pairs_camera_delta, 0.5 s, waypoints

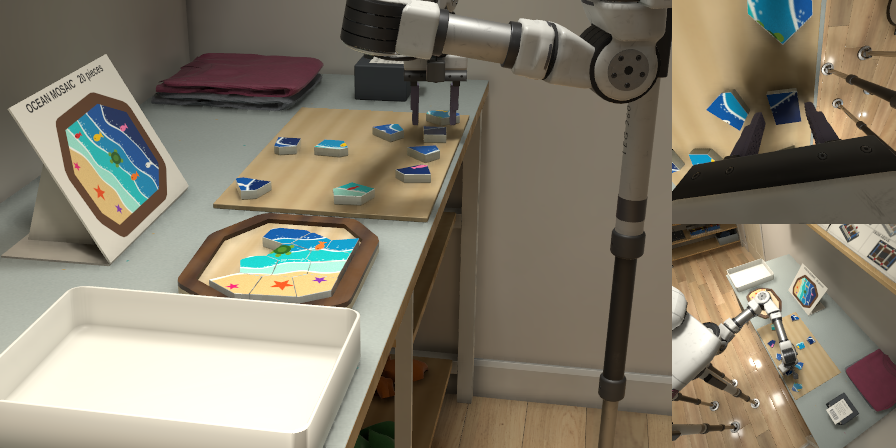R 178 -193 2035, 1 93 37, 100 1 -5, 56. Base. Camera 626, -2 -93 -37

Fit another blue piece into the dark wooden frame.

position x=+2 y=+16 z=+7 | base forward=+0 left=+0 turn_left=+0.0
